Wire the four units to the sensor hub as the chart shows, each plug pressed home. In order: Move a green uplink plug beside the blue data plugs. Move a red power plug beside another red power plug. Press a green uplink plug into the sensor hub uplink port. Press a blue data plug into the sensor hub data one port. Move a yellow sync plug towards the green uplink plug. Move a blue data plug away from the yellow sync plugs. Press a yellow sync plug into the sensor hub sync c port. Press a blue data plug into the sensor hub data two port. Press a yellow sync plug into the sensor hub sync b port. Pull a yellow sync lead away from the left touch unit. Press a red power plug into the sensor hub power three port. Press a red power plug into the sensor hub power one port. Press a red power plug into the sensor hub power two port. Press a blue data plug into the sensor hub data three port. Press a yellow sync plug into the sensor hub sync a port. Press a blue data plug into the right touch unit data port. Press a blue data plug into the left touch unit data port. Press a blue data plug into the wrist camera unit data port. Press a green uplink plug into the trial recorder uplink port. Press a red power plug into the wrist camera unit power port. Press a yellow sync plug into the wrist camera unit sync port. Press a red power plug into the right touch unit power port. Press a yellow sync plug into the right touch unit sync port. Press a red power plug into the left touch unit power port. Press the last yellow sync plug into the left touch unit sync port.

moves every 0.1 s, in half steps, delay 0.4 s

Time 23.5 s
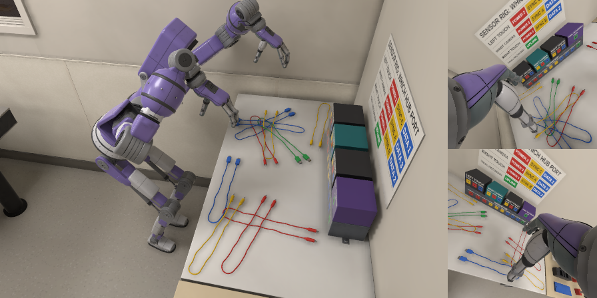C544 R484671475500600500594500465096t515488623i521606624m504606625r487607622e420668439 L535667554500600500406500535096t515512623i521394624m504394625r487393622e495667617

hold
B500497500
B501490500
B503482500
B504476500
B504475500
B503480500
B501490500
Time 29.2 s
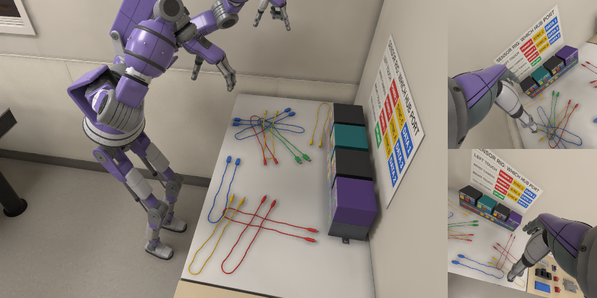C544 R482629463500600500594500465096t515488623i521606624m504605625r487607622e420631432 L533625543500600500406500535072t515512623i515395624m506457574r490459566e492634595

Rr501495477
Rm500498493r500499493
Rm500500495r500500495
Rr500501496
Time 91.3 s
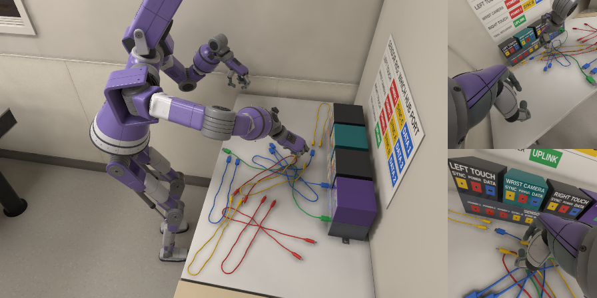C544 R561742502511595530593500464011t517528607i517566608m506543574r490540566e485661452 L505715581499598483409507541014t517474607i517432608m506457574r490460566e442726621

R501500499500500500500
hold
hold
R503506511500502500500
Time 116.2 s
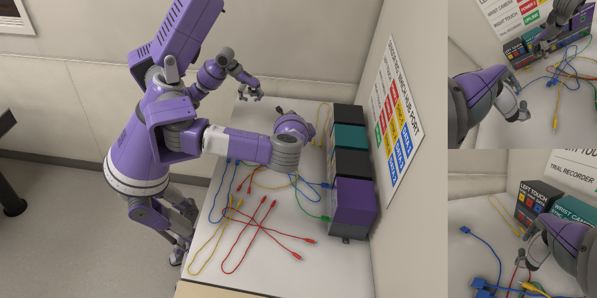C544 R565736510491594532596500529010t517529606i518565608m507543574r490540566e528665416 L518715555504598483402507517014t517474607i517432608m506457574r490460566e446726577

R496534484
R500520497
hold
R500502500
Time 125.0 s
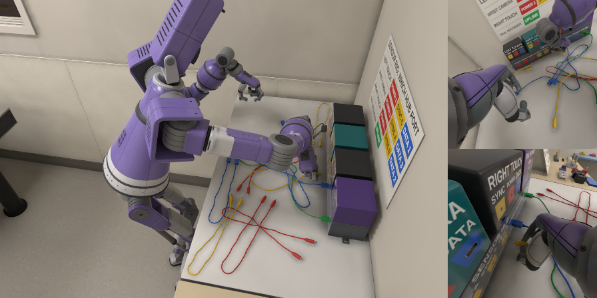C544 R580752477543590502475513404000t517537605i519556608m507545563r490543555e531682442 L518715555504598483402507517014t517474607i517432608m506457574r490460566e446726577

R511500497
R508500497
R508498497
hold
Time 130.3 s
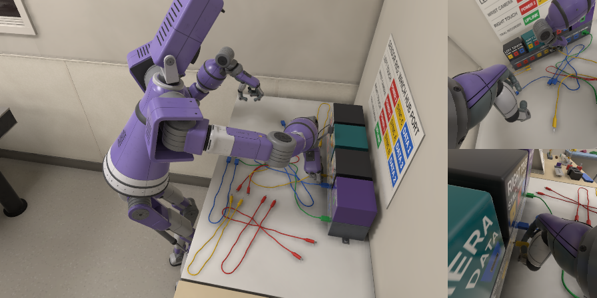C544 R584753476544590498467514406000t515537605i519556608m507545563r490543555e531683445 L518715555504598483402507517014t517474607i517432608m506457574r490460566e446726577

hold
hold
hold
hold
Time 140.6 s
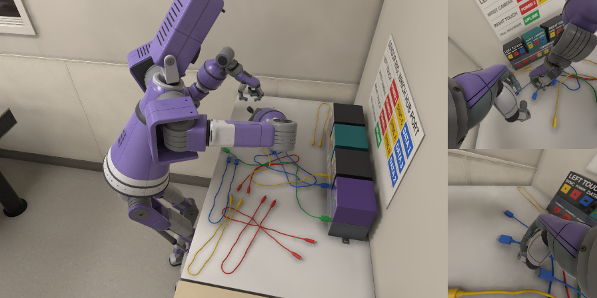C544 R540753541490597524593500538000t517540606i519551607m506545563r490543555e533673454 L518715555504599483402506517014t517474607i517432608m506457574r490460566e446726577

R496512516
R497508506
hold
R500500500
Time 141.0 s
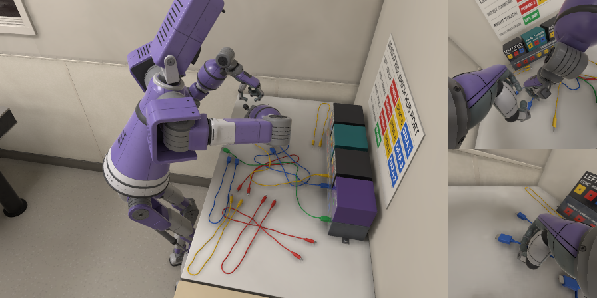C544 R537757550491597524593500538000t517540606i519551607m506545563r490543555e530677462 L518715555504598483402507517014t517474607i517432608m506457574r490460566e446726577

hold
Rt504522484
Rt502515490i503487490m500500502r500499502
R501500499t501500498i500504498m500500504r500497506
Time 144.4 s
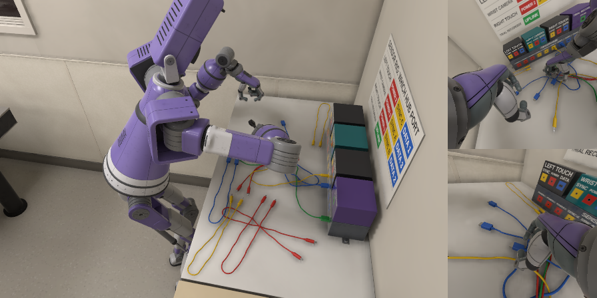C544 R540754518488595530593500537014t517526606i517568607m506543574r490540566e531673429 L518715555504598483402507517014t517474607i517432608m506457574r490460566e446726577

hold
R500504500
Ri500499500
hold
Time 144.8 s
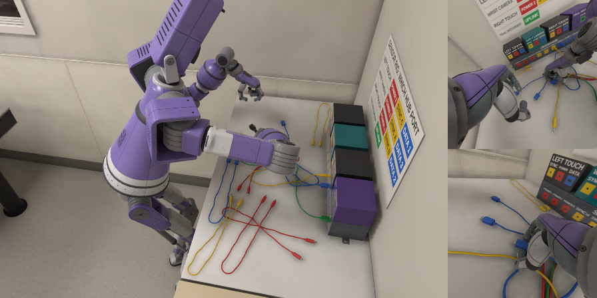C544 R541758519487595530592501538014t517526606i517568607m506543574r490540566e531676430 L518715555504598483402507517014t517474607i517432608m506457574r490460566e446726577

Rt500501500i500497500
Rt500504500i500495500
Rt500505500
Ri500495500
Ri501495500
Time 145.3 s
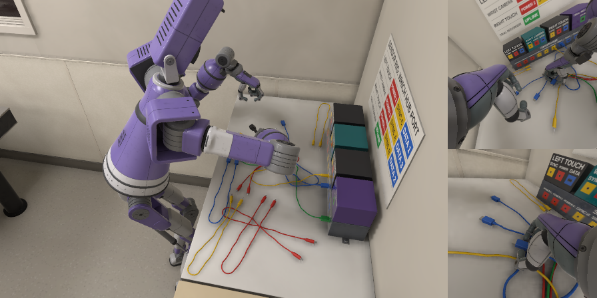C544 R541758519487595530592501538014t517526606i517567607m506543574r490540566e531676430 L518715555504598483402507517014t517474607i517432608m506457574r490460566e446726577

Rt500502500i501495500
Rt500503500i501495500
Rt500501500i500499500
Rt500509496i501491495m500500498r500500498
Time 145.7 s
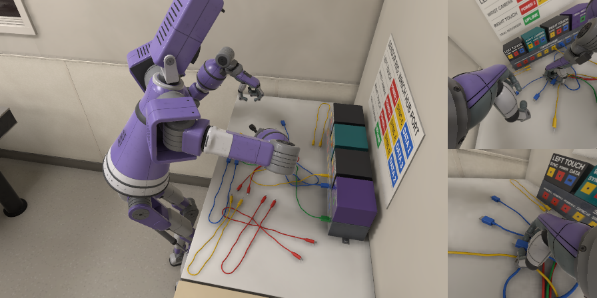C544 R541758519487595530592500538008t518530606i518562608m507543574r490540566e531676430 L518715555504598483402507517014t517474607i517432608m506457574r490460566e446726577

Rt501518490i503483489m500500497r500500497
Rt502524486i505477484m500500497
Rm500500497r500500497
Rt503524486m500500497r500500497
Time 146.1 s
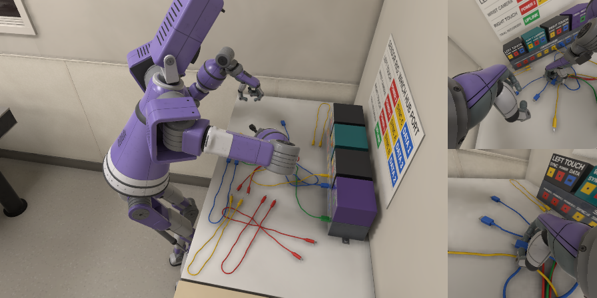C544 R541758519487595530592500538006t518530607i518560608m507543574r490540566e531676430 L518715555504598483402507517014t517474607i517432608m506457574r490460566e446726577

Rt503524485m500500497
R499502499i505476483m500500497r500500497
R499494499
R501480499t502525484m500500497r500501497e504480501
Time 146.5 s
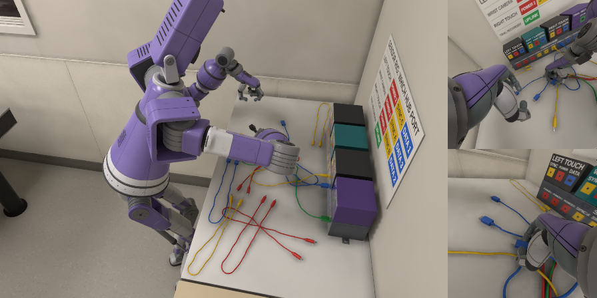C544 R541758519487595530592500538004t518532607i519559608m507543571r490540563e531676430 L518715555504598483402507517014t517474607i517432608m506457574r490460566e446726577

R501452499500506500500e506464497
R501430493500514500500m500500497r500501498e504456490
R506420477500532500500e500460480
R511422460501550499500m500501498r500501498e497468480
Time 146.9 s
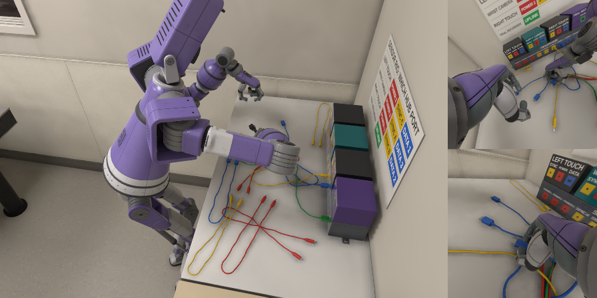C544 R540758519487595530592500538004t519532607i518559609m507543567r490540559e531676430 L518715555504598483402507517014t517474607i517432608m506457574r490460566e446726577

R517440446501560499500e496480479
R518462436501564501500e494496483
R521480431501566501500e496504484
R521490428501566499500e496508487
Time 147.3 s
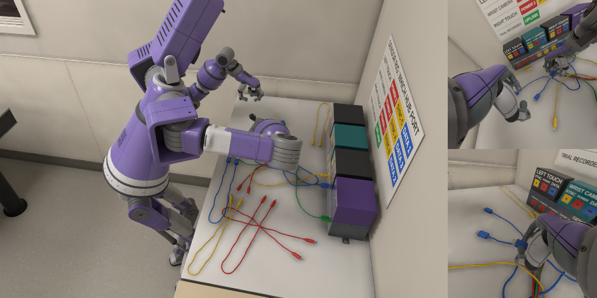C544 R542742515494594532598500518004t519532607i518559609m507544564r490542557e531666426 L518715555504598483402507517014t517474607i517432608m506457574r490460566e446726577

R523496429501564499500e496510490
R524498428501564499500e496510490
R524502428500564500500
R524500425500564500500
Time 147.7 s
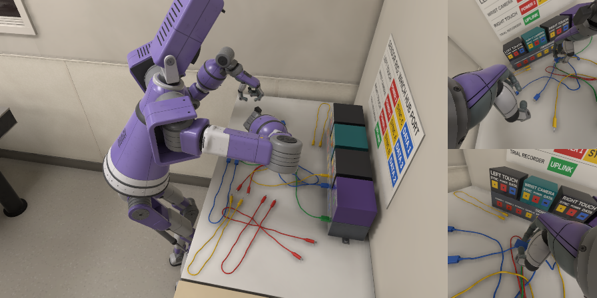C544 R547736501510594533596500473004t519532607i518559609m507544563r490542556e530666422 L518715555504598483402507517014t517474607i517432608m506457574r490460566e446726577

R524502425500566497500
R524502428500564497500
R525506429499564499500e501492499
R528508429500564500500e504478504
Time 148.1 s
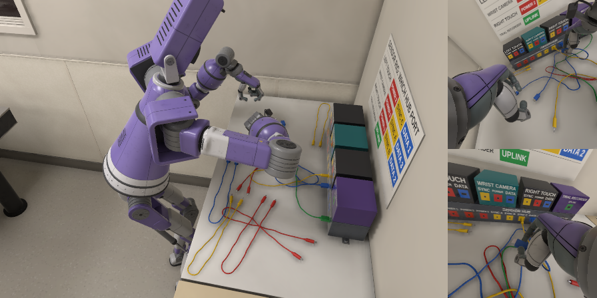C544 R551735488522593528578500438004t519532607i518559609m507544563r490542556e529668420 L518715555504598483402507517014t517474607i517432608m506457574r490460566e446726577

R531512432500564497500e504482507
R534518432500562497500e500500503
R541530433499562499500
R547546439499558499500
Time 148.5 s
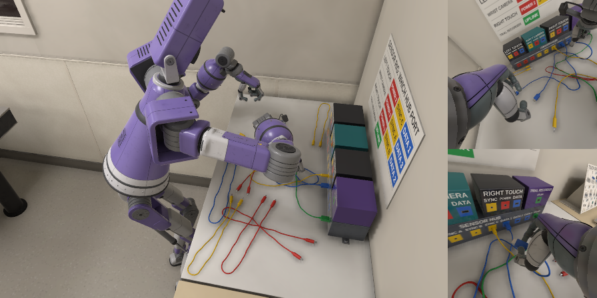C544 R557736472534593515542500409004t519532607i518559609m507544563r490542556e529669418 L518715555504598483402507517014t517474607i517432608m506457574r490460566e446726577

R544554456499544499500
R538550473500530497500
R527540484501518499500
R517526491500508500500
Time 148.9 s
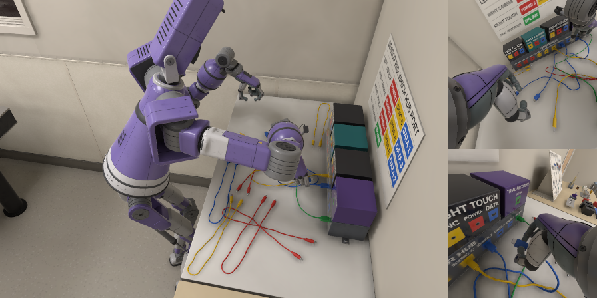C544 R566742456538592497494500400004t519532607i518559609m507544563r490542556e529670420 L518715555504598483402507517014t517474607i517432608m506457574r490460566e446726577

R508512497
hold
hold
hold
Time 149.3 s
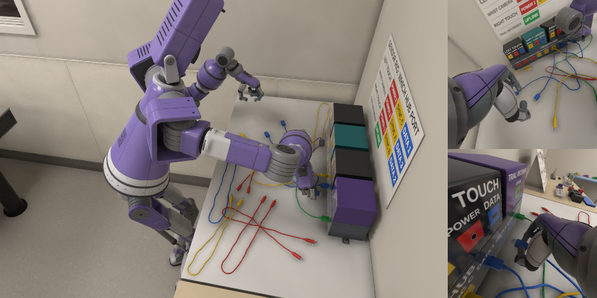C544 R572750452538592492479500402004t519532607i518559609m507544563r490542556e529675423 L518715555504598483402507517014t517474607i517432608m506457574r490460566e446726577

hold
hold
hold
R507500499499498504500
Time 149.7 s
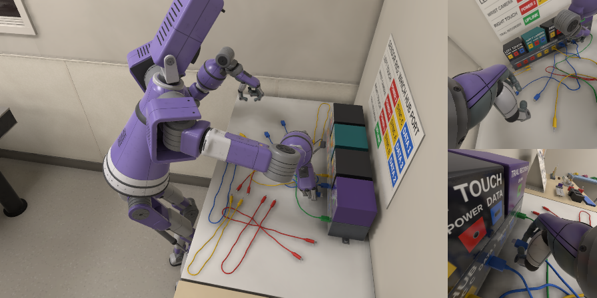C544 R572751452538592491478499402004t519532607i518559609m507544563r490542556e529676424 L518715555504598483402507517014t517474607i517432608m506457574r490460566e446726577

R516500496499494507500
R518500496499492510500
R517500494499492510500
R513500496497496506500
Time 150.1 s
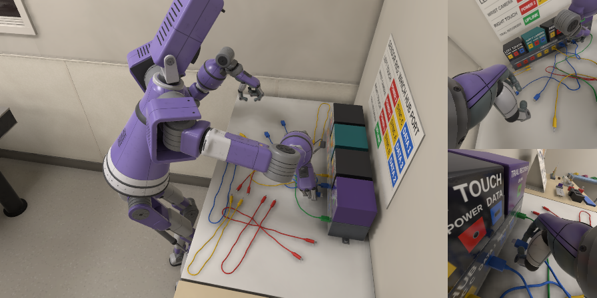C544 R573751452538592491478499402004t519532607i518559609m507544563r490542556e529676424 L518715555504598483402507517014t517474607i517432608m506457574r490460566e446726577

R511500497
R508500500
R508500497
R508500497500510500500
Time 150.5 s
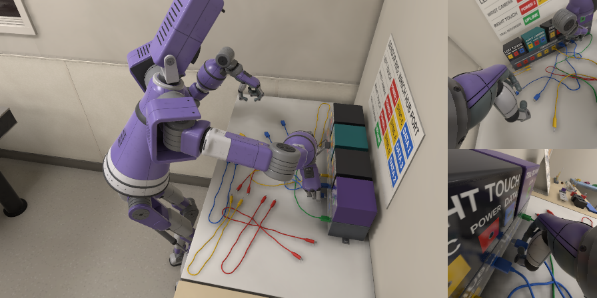C544 R576751451532594492483497401004t519532607i518559609m507544563r490542556e530675424 L518715555504598483402507517014t517474607i517432608m506457574r490460566e446726577

R508500497500518500500
R507500499500516500500
hold
hold
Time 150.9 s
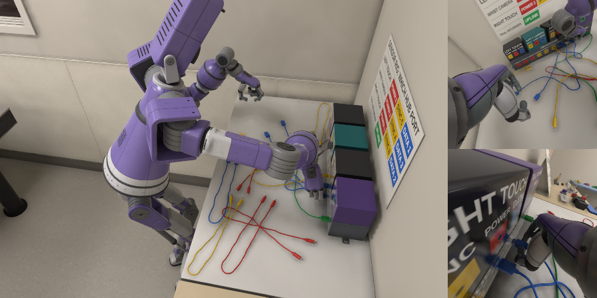C544 R578752450532594491483496402004t519532607i518559609m507544563r490542556e530675426 L518715555504598483402507517014t517474607i517432608m506457574r490460566e446726577

hold
R508500497500512500500
R513498496500524500500
R516498496500520500500
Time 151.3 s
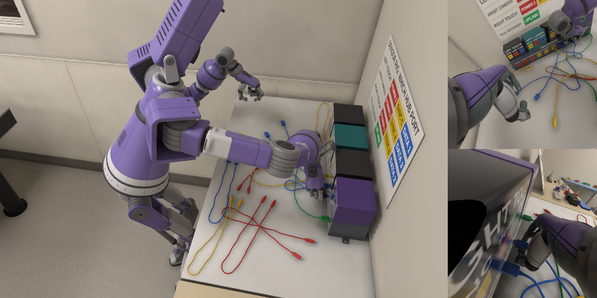C544 R578752450531594488474496403004t518532607i518559609m507544563r490542556e530676428 L518715555504598483402507517014t517474607i517432608m506457574r490460566e446726577

R517500494i506475481m500501499r499501500
R518500493
R520500491501502499500
R518500493
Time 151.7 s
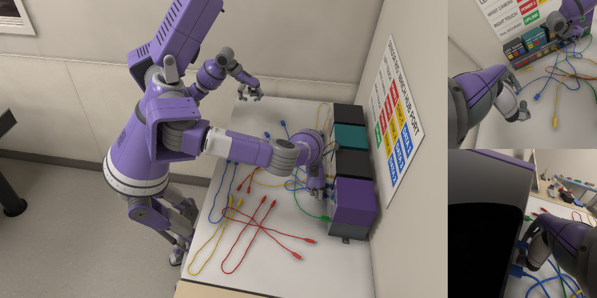C544 R579751450529595485465496406004t516533607i518560610m507544563r490542556e531677430 L518715555504598483402507517014t517474607i517432608m506457574r490460566e446726577

hold
R511500494
hold
Rt508524484
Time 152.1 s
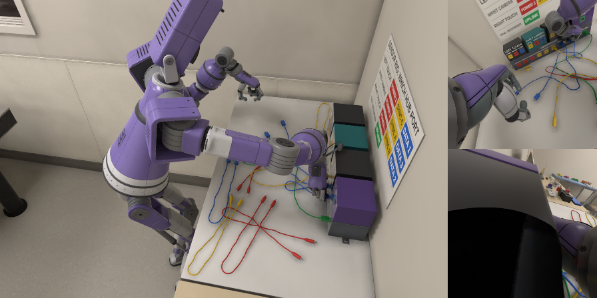C544 R581751450529595485463497407004t514533607i518560610m507545562r489543556e531677432 L517715555504598483402507517014t517474607i517432608m506457574r490460566e446726577

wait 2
R504500496t505513493i503485491
R497500497t499500500i500499500
R497500497t499499500i499501500
R497498497t499498500i498502500
R496494499t500497500i499503499
R492484500499500499500t500497500i500503499
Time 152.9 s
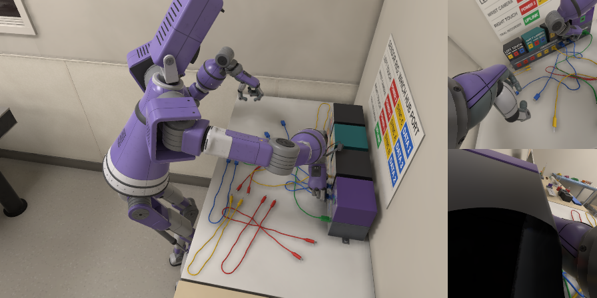C544 R580751450529595485463497407004t515533607i519559610m507545562r489543556e531677432 L518715555504598483402507517014t517474607i517432608m506457574r490460566e446726577

R482468504499500496500t500494500i499506499m500499504r500498504
R470454507500500494500t502495499i500504499m500498507r500499505e503462477
R456440510501500493500t503499499i500502499m500499508r501499505e504438476
R446436511t502502499m500499507r501499506e501426479
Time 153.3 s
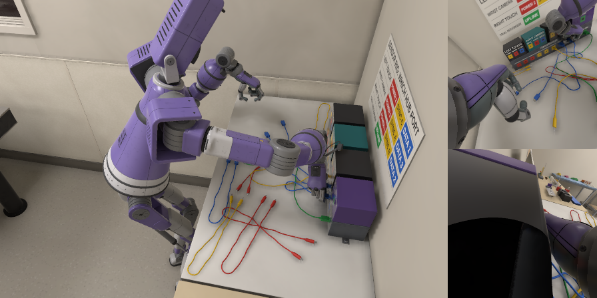C544 R580750449529594485463497407009t514530607i518562610m507545562r489543556e531677431 L518715555504598483402507517014t517474607i517432608m506457574r490460566e446726577

R448442510503500497500t501503500m500500505e499434484
R456458507r500499504e496456484
R475478506
R492492503500502500500m500500501
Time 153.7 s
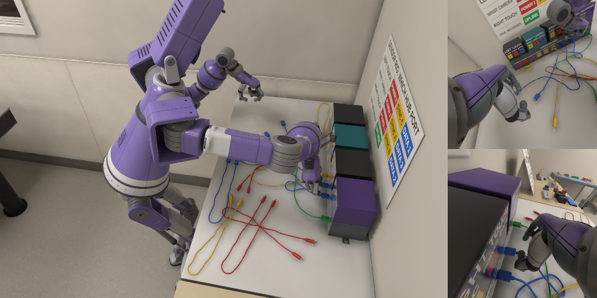C544 R573740451534593485463499407014t516526607i517566608m507544570r490542561e531669426 L518715555504598483402507517014t517474607i517432608m506457574r490460566e446727577

R500498500r500500501
hold
R500496500500498500500
R499478501500488500500
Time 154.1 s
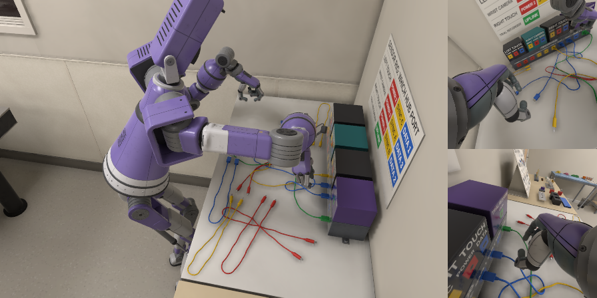C544 R565733452535593486463500407012t517528607i517566608m507543573r490540565e531660423 L518715555504598483402507517014t517474607i517432608m506457574r490460566e446726577

R496456504500476500500e493460487
R493446510499460501500e489442483
R489448514499448501500e484446473
R486462517500442503500e483464469
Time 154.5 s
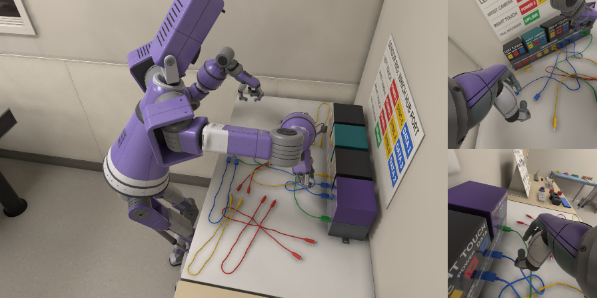C544 R565732453535593487464500407012t517528607i517566608m507543574r490540566e531659423 L518715555504598483402507517014t517474607i517432608m506457574r490460566e446726577

R486472517499440501500
R484480521499438501500
R483486523499438501500e480496458
R484490524499440501500
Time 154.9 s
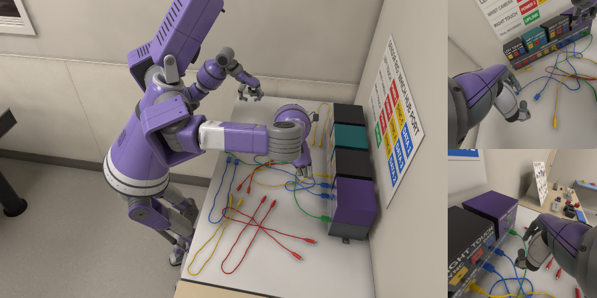C544 R563721456537593499499500400012t517528607i517566608m507543574r490540566e527649417 L518715555504598483402506517014t517474607i517432608m506457574r490460566e446726577

R484490524500438500500
R484492524500438500500
R484492524500438500500
R484492524500440500500
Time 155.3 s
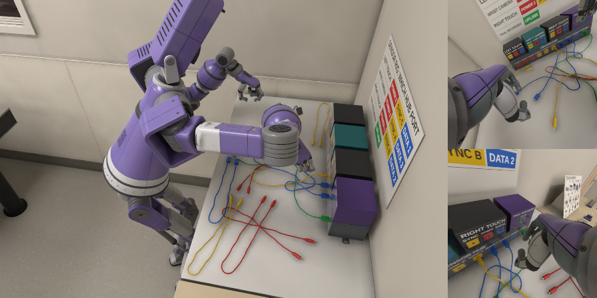C544 R560717461533593514542499409012t517528607i517566608m507543574r490540566e523647409 L518715555504598483402507517014t517474607i517432608m506457574r490460566e446727577

R484492524500438500500e463520449
R484490524499438499500e460530443
R486490523499440499500e460522446
R486488523500440500500
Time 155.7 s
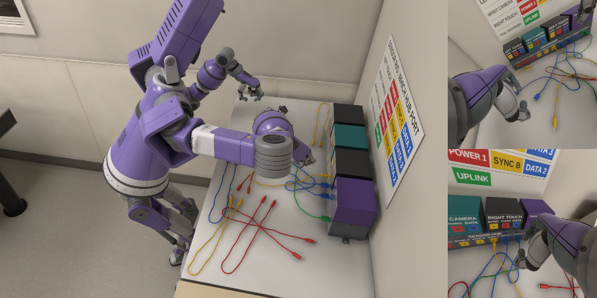C544 R556716467524593526577498437012t517528607i517566608m507543574r490540566e517647400 L518715555504598483402507517014t517474607i517432608m506457574r490460566e446726577

R486490523500438500500
R486488523501438499500e463520466
R487488521500440500500e469518469
R490488518500446500500e477510477
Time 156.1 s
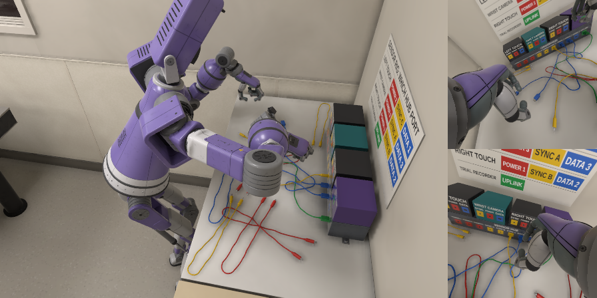C544 R553714472511594533597497476012t517528607i517566608m507543574r490540566e510651390 L518715555504598483402506517014t517474607i517432608m506457574r490460566e446727577

R494492514501456499500e487500490
R497496508500468500500
R499496504500478500500
hold
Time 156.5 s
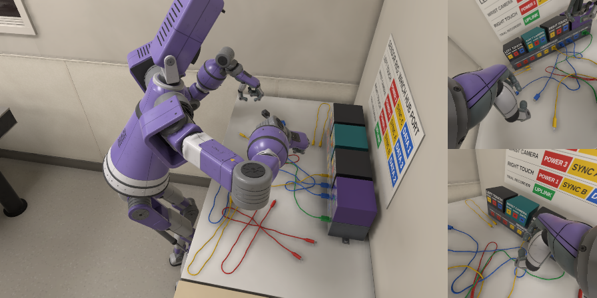C544 R550711476498594534599497514012t517528607i517566608m507543574r490540566e505654385 L518715555504598483402507517014t517474607i517432608m506457574r490460566e446726577

hold
hold
B502499495
B506496482
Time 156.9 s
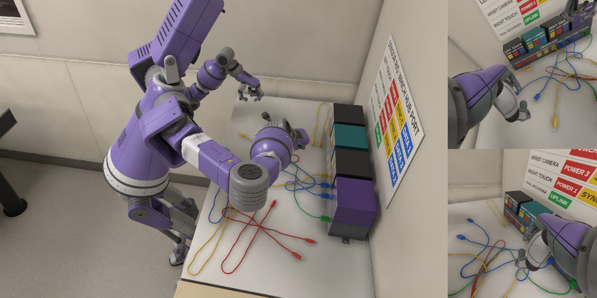C544 R549710478492594533594496535012t517528607i517566608m507543574r490540566e503653384 L518715555504598483402507517014t517474607i517432608m506457574r490460566e446726577

B513492463
B519488447
B522486438
B522486440
R499500501500498500500 B519488447
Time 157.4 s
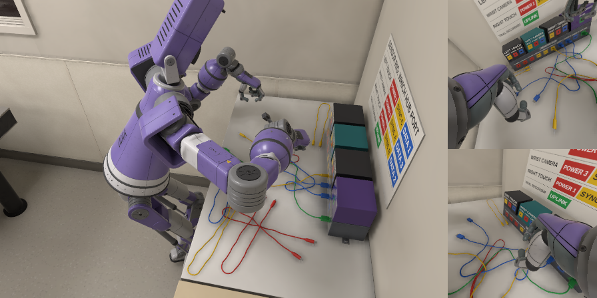C544 R550710474493594533595496532012t517528607i517566608m507543574r490540566e500653379 L521715552503598483402507520014t517474607i517432608m506457574r490460566e453726576

B513492464
B506497483
hold
hold
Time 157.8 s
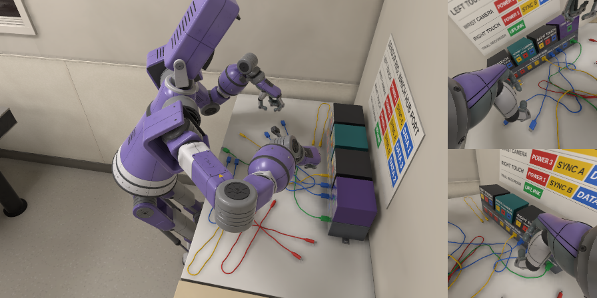C544 R556711450498594534599496515012t517528607i517566608m507543574r490540566e491654366 L542715532500599483407506536014t517474607i517432608m506457574r490460566e478726567

hold
hold
hold
hold
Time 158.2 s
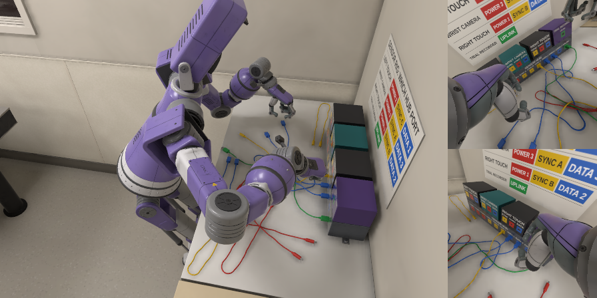C544 R557711443500594534599496511012t517528607i517566608m507543574r490540566e489654363 L546715526499599483409506541014t517474607i517432608m506457574r490460566e483726565

hold
L516512504499490501500t500499500i500501500e496496510
L535526510496478504500t501495498i501505498m500500499r500500499e492494517
L559542520493470507500t500498500i500502500m500499500r500500501e496500504
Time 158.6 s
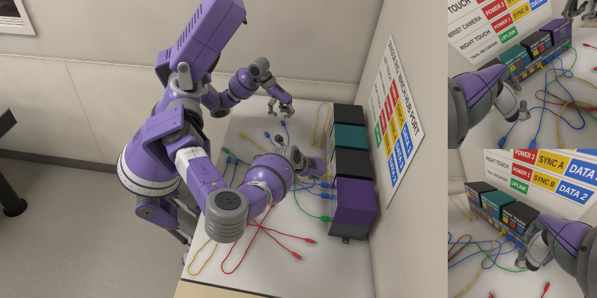C544 R557711444500594534599496511012t517528607i517566608m507543574r490540566e489653364 L546715526499598483409507540014t517474607i517432608m506457574r490460566e482726565

L581554527492464506500t501495498i501505498m500500499r500500499
L592558530490460504500t501491496i501509496m500500497r500500498
L598556530490458504500t500501500i500501500m500500501r500499500
L599556531489458503500i499497502m500500501r500500501
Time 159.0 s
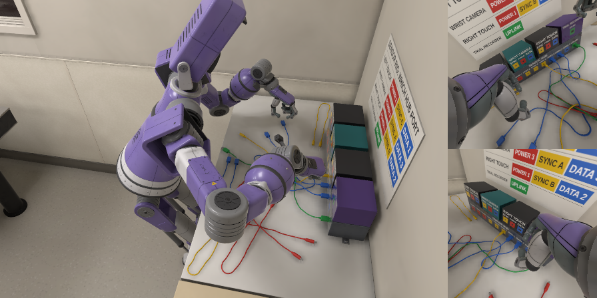C544 R557710444500594534599496511012t517528607i517566608m507543574r490540566e489653364 L553720528499598480404505528010t517471606i518435607m506457574r490460565e482726567

L598558530489458503500t499506503
L578560524493464501500
L555558515494472500500
L527550507496484499500
